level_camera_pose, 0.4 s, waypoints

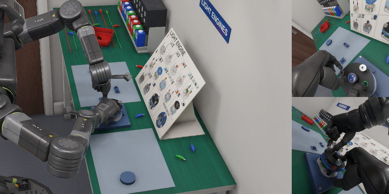R -55 1185 1428, 25 84 48, 38 -54 75, 29, tips 15 17 124, 15 77 125, 7 44 75, -10 40 66, -21 39 60. L -78 1161 1507, 0 100 0, 1 0 -100, 11, tips 16 -29 124, 15 -66 125, 7 -45 69, -10 -40 63, -21 -40 56. Base. Camera 1246, 5 60 79, 100 -8 0
R486796607525584548538446575029t500500500i500500500m500500500r500500500l500500500 L480790627500600500501500400011t500500500i500500500m500500500r500500500l500500500 B500500500

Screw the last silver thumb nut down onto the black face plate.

R486797607524585547539447575027i500495500m499500500 L480791627500600501513501401011m499500503r500500503l500500503
